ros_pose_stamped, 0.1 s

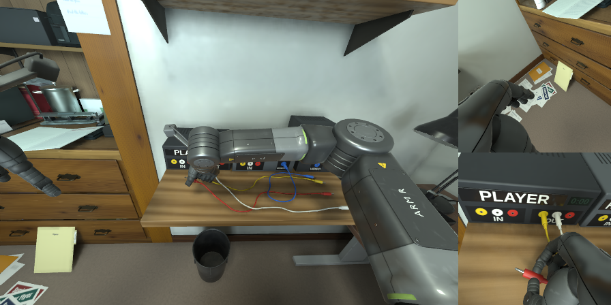R 560 -63 56, 13 41 -90, 74 -64 -18, 0, tips 18 36 106, 18 57 108, 6 45 62, -10 43 56, -22 42 51. L 468 227 204, 15 -9 -98, -50 -86 0, 96, tips 15 12 123, 21 -106 124, 4 -106 125, -13 -107 122, -28 -104 102. Base. Head -20 22. Camera 167 -31 407, 80 -32 -51, -33 -94 6
right_pose: {position: {x: 0.5601, y: -0.0632, z: 0.0562}, orientation: {x: -0.895, y: -0.389, z: -0.143, w: 0.165}}
right_gripper: {position: 0.0003}
right_thumb: {thumb_x: 0.0179, thumb_y: 0.0358, thumb_z: 0.1057}
right_index: {index_x: 0.0185, index_y: 0.0569, index_z: 0.1077}
right_middle: {middle_x: 0.0062, middle_y: 0.0452, middle_z: 0.0622}
right_ring: {ring_x: -0.0101, ring_y: 0.0428, ring_z: 0.0558}
right_little: {little_x: -0.0220, little_y: 0.0421, little_z: 0.0509}
left_pose: {position: {x: 0.4681, y: 0.2265, z: 0.2039}, orientation: {x: 0.962, y: -0.259, z: 0.085, w: 0.024}}
left_gripper: {position: 0.0960}
left_thumb: {thumb_x: 0.0151, thumb_y: 0.0120, thumb_z: 0.1231}
left_index: {index_x: 0.0211, index_y: -0.1057, index_z: 0.1242}
left_middle: {middle_x: 0.0040, middle_y: -0.1062, middle_z: 0.1253}
left_ring: {ring_x: -0.0125, ring_y: -0.1069, ring_z: 0.1216}
left_little: {little_x: -0.0281, little_y: -0.1044, little_z: 0.1022}
base: {forward: 0.0000, left: 0.0000, turn_left: 0.000}
head: {pan: -0.346, tilt: 0.383}

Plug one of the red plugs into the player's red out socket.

right_pose: {position: {x: 0.5648, y: -0.0832, z: 0.0572}, orientation: {x: -0.917, y: -0.330, z: -0.142, w: 0.171}}
right_gripper: {position: 0.0000}
right_thumb: {thumb_x: 0.0179, thumb_y: 0.0423, thumb_z: 0.1024}
right_index: {index_x: 0.0195, index_y: 0.0507, index_z: 0.1042}
right_middle: {middle_x: 0.0063, middle_y: 0.0453, middle_z: 0.0621}
right_ring: {ring_x: -0.0106, ring_y: 0.0423, ring_z: 0.0563}
right_little: {little_x: -0.0215, little_y: 0.0418, little_z: 0.0512}
left_pose: {position: {x: 0.4681, y: 0.2263, z: 0.2040}, orientation: {x: 0.962, y: -0.259, z: 0.084, w: 0.024}}
base: {forward: 0.0001, left: -0.0001, turn_left: 0.000}
